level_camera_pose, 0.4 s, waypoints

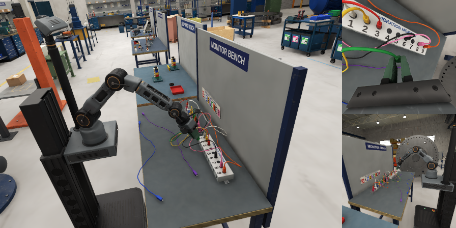R 80 684 955, 53 84 -10, 57 -44 -70, 13. Base. Camera 853, -4 49 87, 100 8 0
R520671489553584490557456430013 B500500500

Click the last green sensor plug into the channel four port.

R534676496564576506539474412000
